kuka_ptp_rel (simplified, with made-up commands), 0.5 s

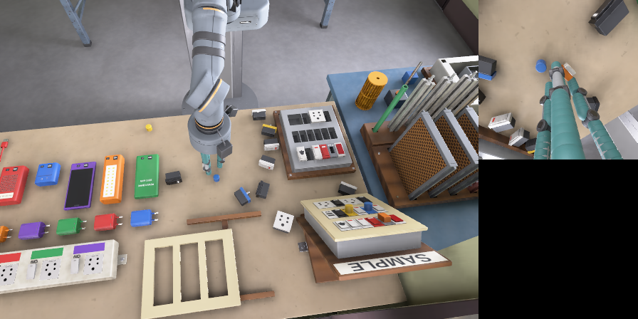R joints -10 19 50 70 -22 70 -27, 671 -59 31, 0 -5 -100, 0 -100 5, 29. Torso joints 639. Base. Camera 1081 -36 773, -49 7 -87, 13 99 1

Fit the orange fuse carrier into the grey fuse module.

PTP_REL {A1 5.08, A2 -3.28, A3 1.43, A4 -1.08, A5 28.32, A6 11.31, A7 -20.29}
GRIP(20.1)
